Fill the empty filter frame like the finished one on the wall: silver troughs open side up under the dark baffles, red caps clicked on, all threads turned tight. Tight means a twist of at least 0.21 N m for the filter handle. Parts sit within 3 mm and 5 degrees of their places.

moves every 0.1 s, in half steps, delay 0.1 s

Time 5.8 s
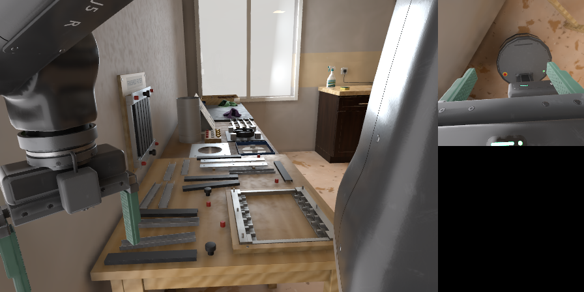C517 R462556318500600500572500570110e531448280

hold
B499499501
B498495503
B496489507
B493483511
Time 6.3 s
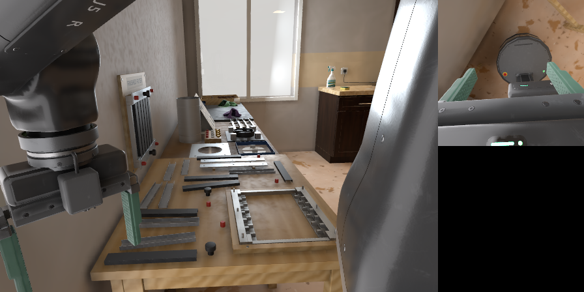C517 R463556317500600500571500570110e532448280

B490478514
B489474517
B487469520
B485464523
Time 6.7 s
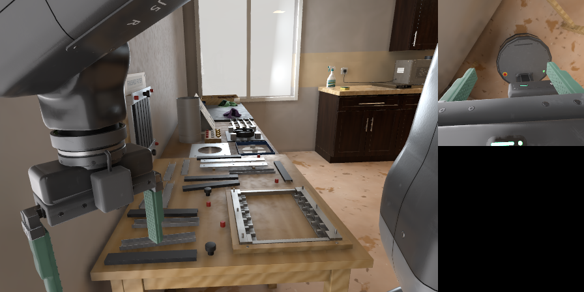C517 R471556318500600500568500573110e541448283

B483459527
B482455530
B480451532
B479448533
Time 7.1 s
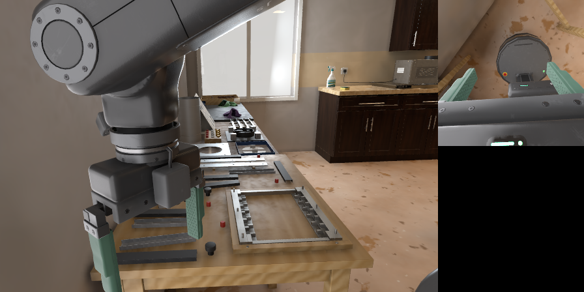C517 R486556319500600500561500579110e557448290

B478444536
B477441538
B475439539
B475437541
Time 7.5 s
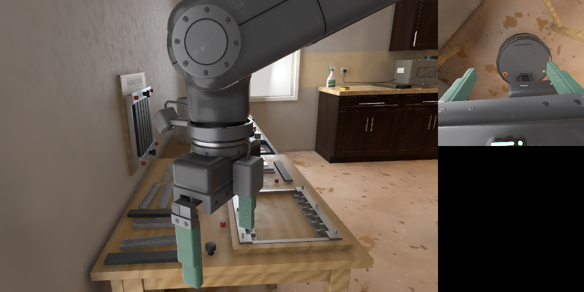C517 R505556323500600500552500585110e579448302

B474435542
B474433543
B474433543
B474433544
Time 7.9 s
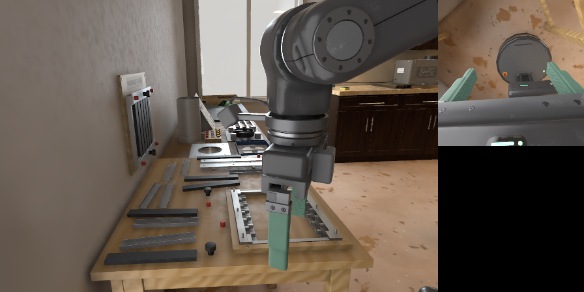C517 R527556330500600500540500591110e602448318

B473433544
B473433543
B474434542
B475435542
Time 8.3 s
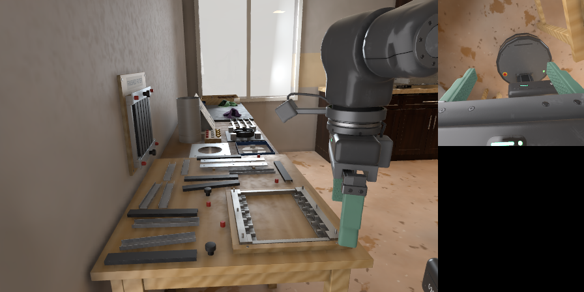C517 R548556341500600500528500596110e624448339

B475437541
B476439539
R500500500 B477442537
B478445535
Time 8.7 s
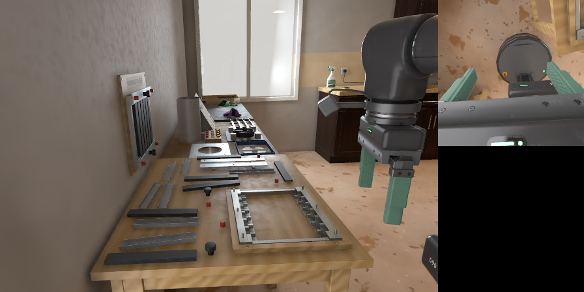C517 R566556353500600500516500599110e642448361

B479448533
B481452531
B482456529
B484461526
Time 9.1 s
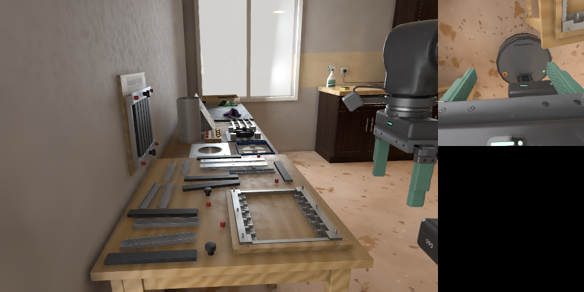C517 R580556364500600500506500600110e655448380

B486465523
B487470520
B489475516
B491480513
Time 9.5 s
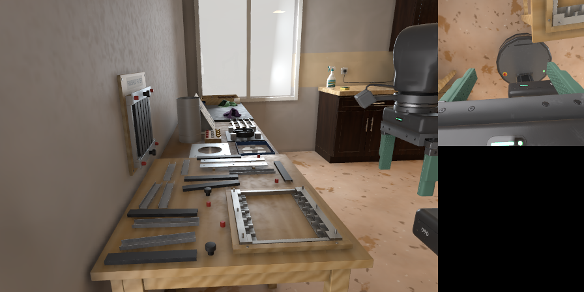C517 R588556372500600500499500600110e662448395

B494485510
B496490506
hold
B502496501
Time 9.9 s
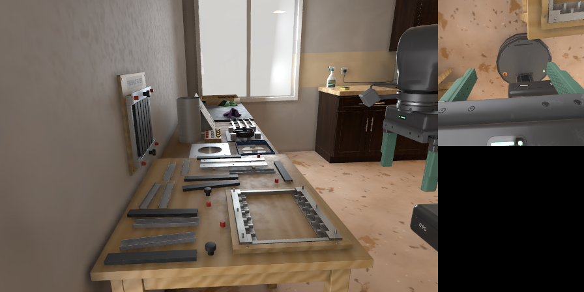C517 R591556376500600500496500600110e665448401

B508488501
B514477500
B520468500
B525460500
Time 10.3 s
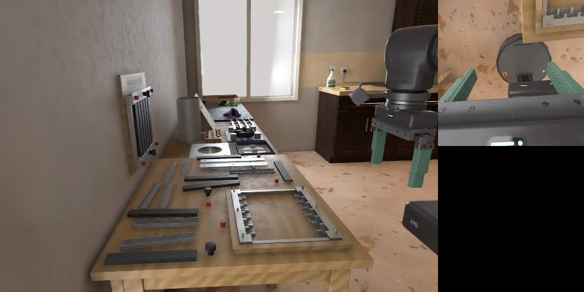C517 R587556382500600500496500600110e662448406

B529454500
B532449501
B534447501
B534447501
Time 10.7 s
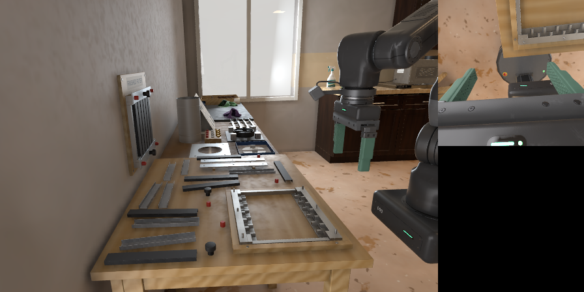C517 R572556403500600500496500600110e649448425

B532448500
B530451500
B527457500
B522465501
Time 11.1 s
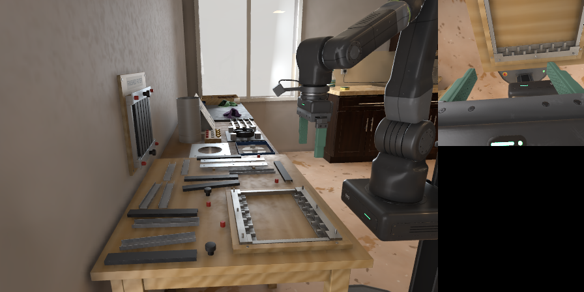C517 R557556425500600500496500600110e633448448

B517473501
B511483500
B505493500
hold
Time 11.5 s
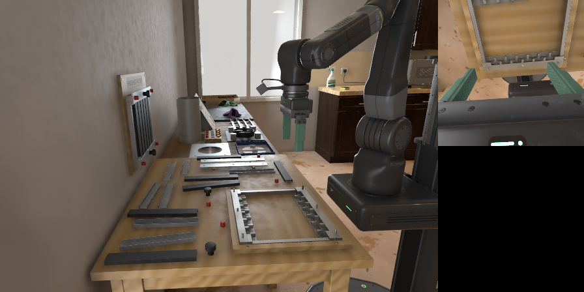C517 R550556435500600500496500600110e625448460

hold
hold
hold
R501506511500500500460
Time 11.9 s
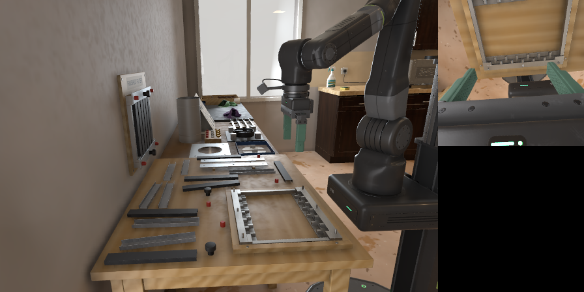C517 R551556434500600500496500600110e625448460

R501514524500500500460
R499524546500500500460
R496536567500500500460
R495550587500500500460
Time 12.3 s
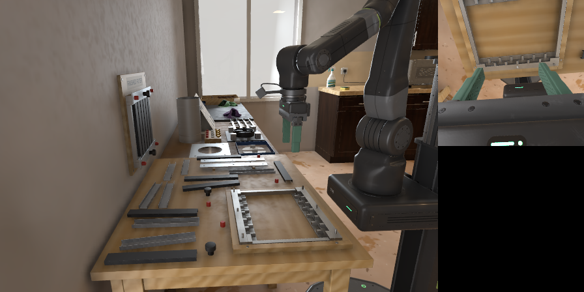C517 R550560442500600500496500600074e624449460

R497558601500502500460
R496562608502502501469
R496562611
R495562613
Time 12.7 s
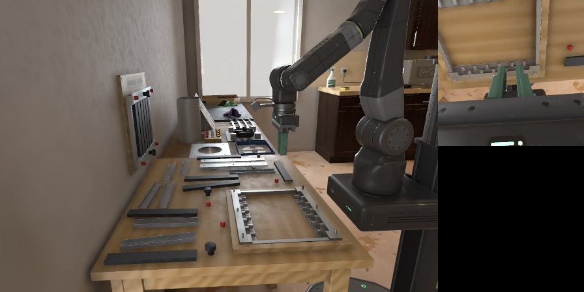C517 R549573464500600499497501600015e616449459

R495564613
R496564611
R496562611
R495562613
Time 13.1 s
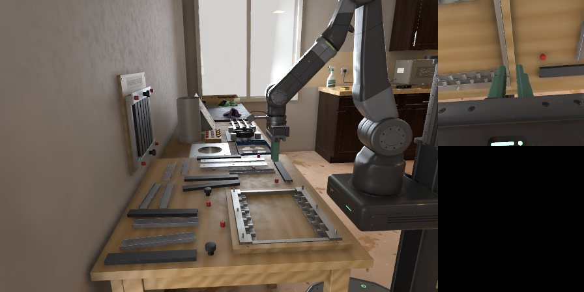C517 R548587488500600499497501600015e599452465

R496564611
R495562610503502500500
R496560606
R497552594
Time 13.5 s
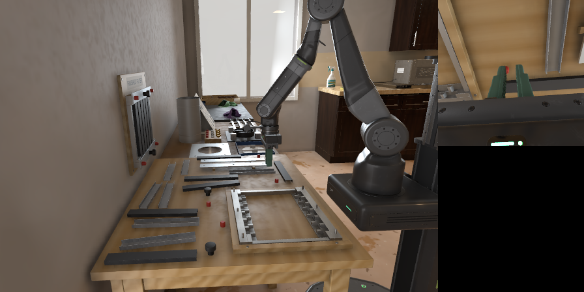C517 R547601512500600499497501600015e582460479

R499542577
R499528551
R499518530
R500508513
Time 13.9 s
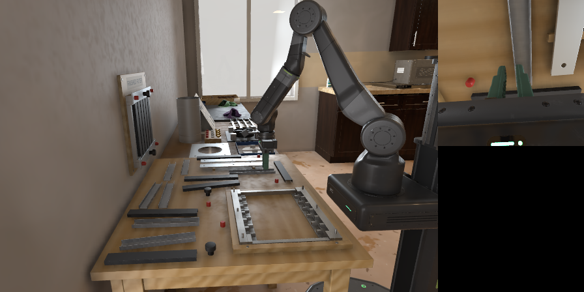C517 R546609527500600500497500600015e573468493

hold
hold
hold
R501498498
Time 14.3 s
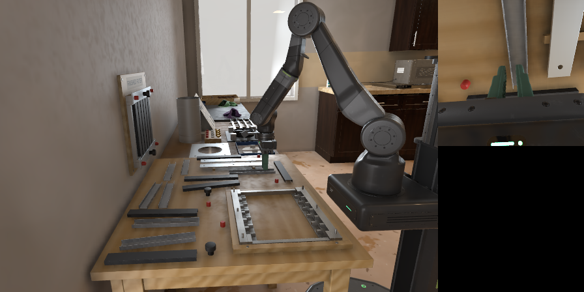C517 R546610528500600500497500600015e572469494

hold
R503496497
hold
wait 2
R503510500
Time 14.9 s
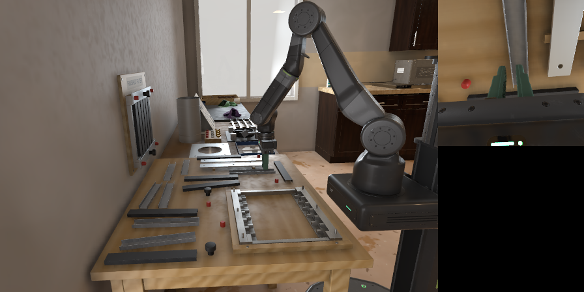C517 R546610528500600500497500600015e573469494

R502522501500502500500
R502526501
R501522498
R503512497
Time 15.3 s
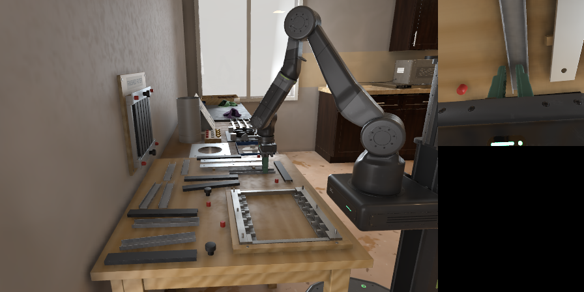C517 R546614528500600500498500600015e570472496

R501504498
hold
R501498498500500500485
hold
hold
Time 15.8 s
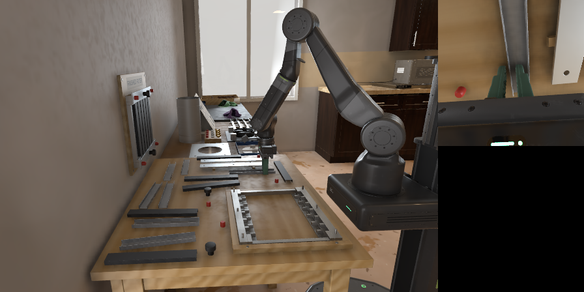C517 R546616528500600500498500600015e569473496

hold
hold
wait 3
R501488498
R501476498
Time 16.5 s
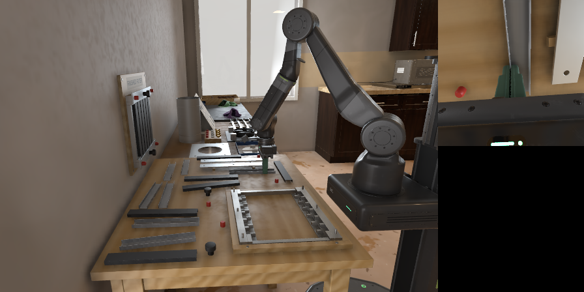C517 R546616528500600500498500600000e569473496

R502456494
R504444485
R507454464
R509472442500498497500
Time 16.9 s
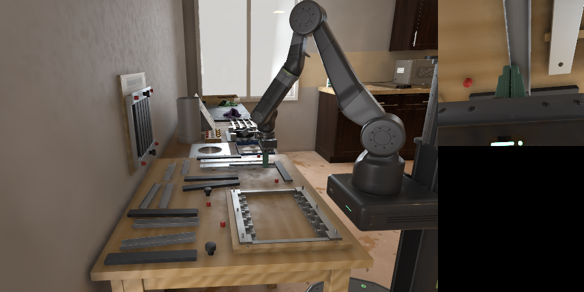C517 R547607527500600500498500600000e575467492

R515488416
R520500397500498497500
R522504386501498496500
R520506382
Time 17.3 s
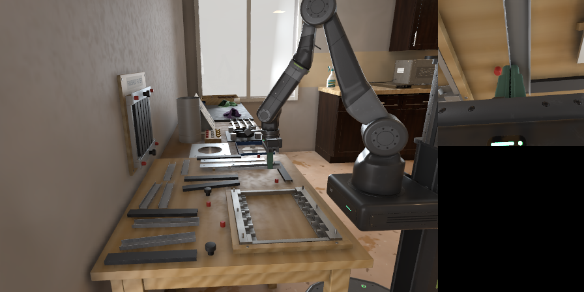C517 R550604510502600500497500600000e578463481

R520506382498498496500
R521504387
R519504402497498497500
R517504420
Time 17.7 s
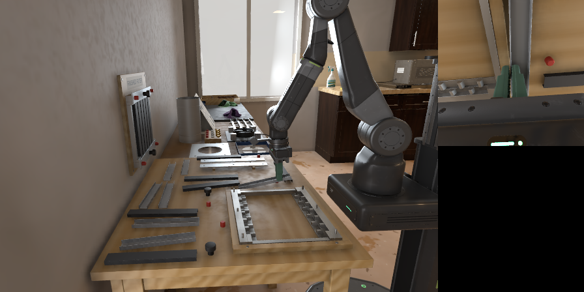C517 R554605484505600501496499600000e578460466

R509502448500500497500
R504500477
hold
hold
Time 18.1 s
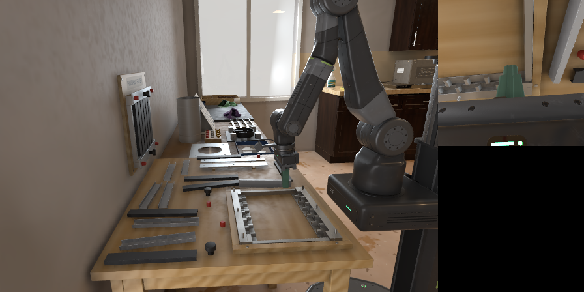C517 R556606472507600501495499600000e579460458

R500500500500500500500
R500498503500500500528
R501498514501502498500
R500498531501506496500
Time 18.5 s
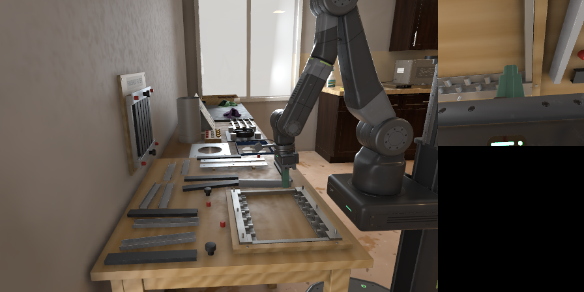C517 R556606473507600501495499600000e579460458

R498500553499508492500
R498498568499510489500
R498498574499512489500
R499498567500512490500
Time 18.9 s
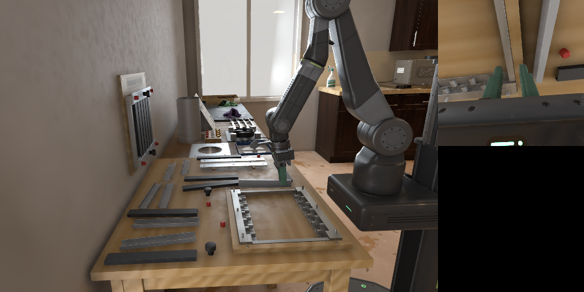C517 R556606483513599500501500600028e577461465

R500498547501508493500
R501498527501504496500
hold
R502500501
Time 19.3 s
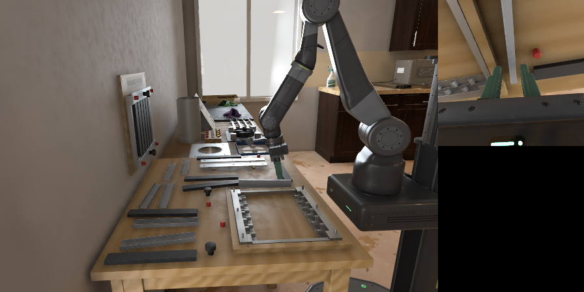C517 R555605494519598498508500600028e574463473

R501500498500500500500
hold
hold
R501510498
R501524498
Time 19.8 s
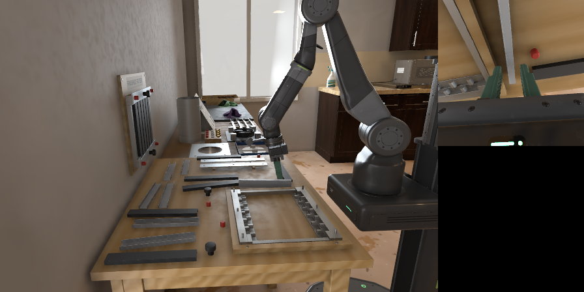C517 R555606495519598498508500600028e574463473

R501528498
R503524500
R503514500
hold
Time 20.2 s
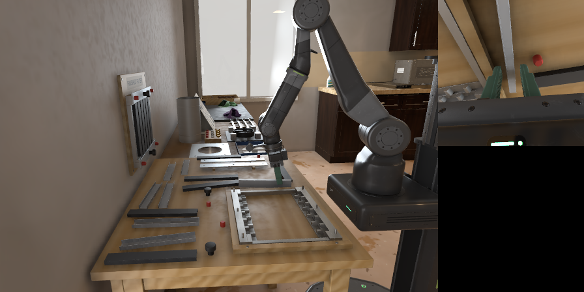C517 R555611495519598498508500600028e569467474

hold
R501498498500500500472
hold
hold
hold
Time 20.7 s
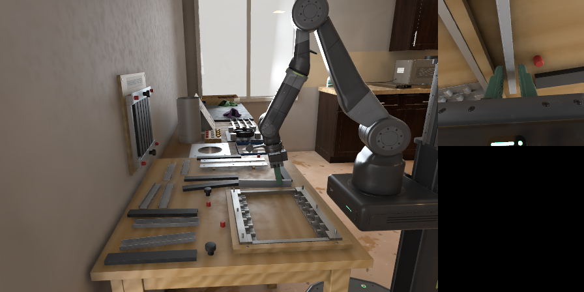C517 R555612495519598498508500600012e568467474

hold
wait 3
R500488500
R502474501
R501468508503500500500
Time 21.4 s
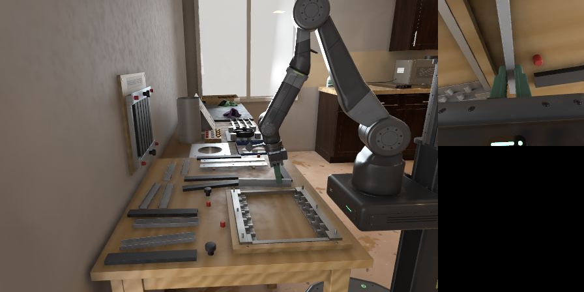C517 R555610495519598498508500600011e569467474

R496468520507500501500
R490480546514498499500
R486494574521496499500
R480502596527496499500
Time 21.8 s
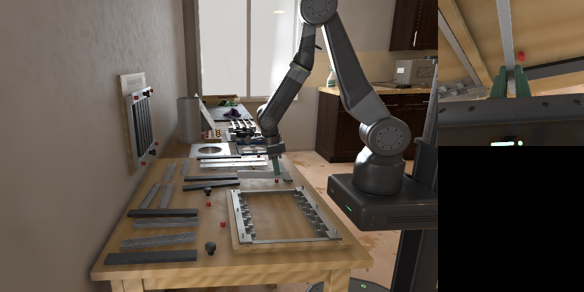C517 R554605502520598506507493599011e574464474

R479500607531496500500
R480500603533494498500
R481502591528494500500
R487514562520496501500
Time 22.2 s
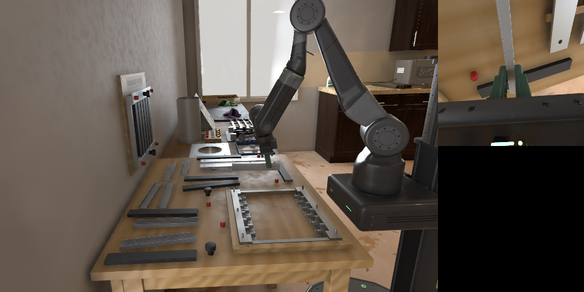C517 R549605525520594527503471596011e569468482

R493526533513498500500
R497528513
R500522503
R503512500
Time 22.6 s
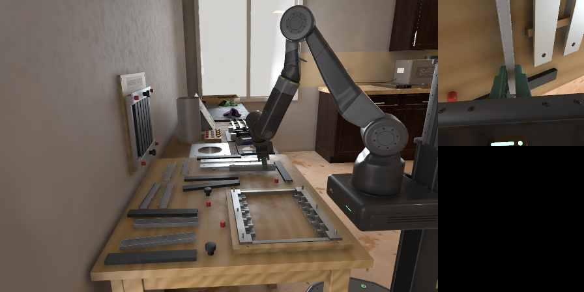C517 R547610532520592535502464593011e564473487

hold
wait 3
R501498498500500500540
R501498498500500500540
R501500498500500500540
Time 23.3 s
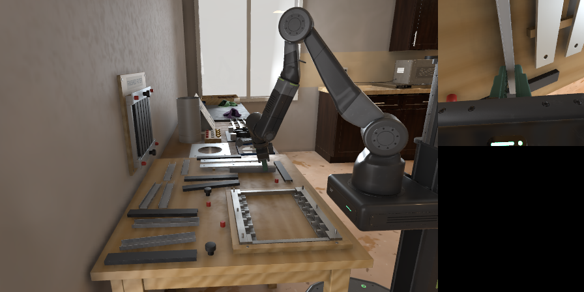C517 R547611532520592535502464593011e563474488

R501500498500500500540
R501498498500500500532
hold
hold
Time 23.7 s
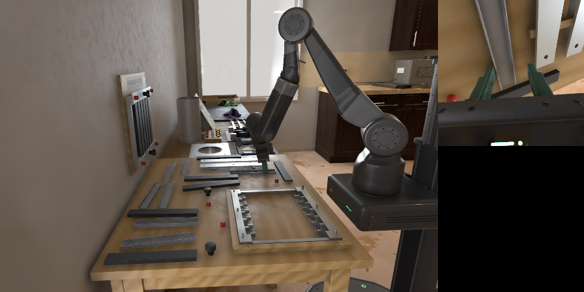C517 R547611532520592535502464593052e563474488

hold
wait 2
R501500498497500503500
R501502498493500505500
R504504498489498507500
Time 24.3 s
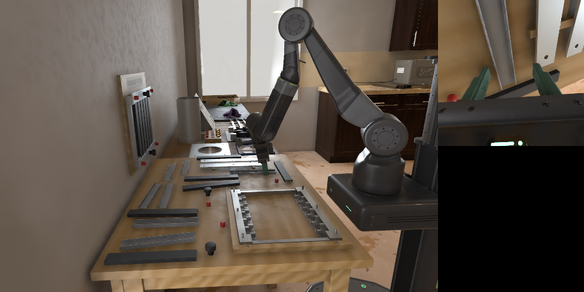C517 R547612532519592534502465594066e563474488

R503506497485498508500
R503506497485498508500
R500504497485496508500
R501504498485496508500
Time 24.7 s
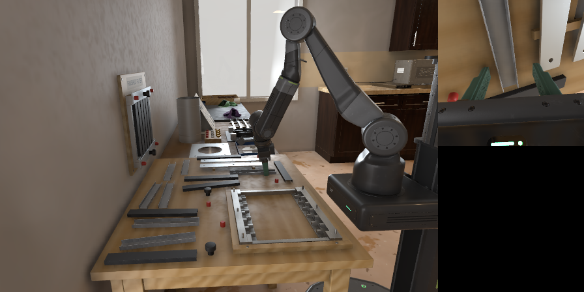C517 R547613531514596525502475597066e565473490

R501504496484496510500
R503504497484496507500
R503504497484498507500
R501506496485496508500
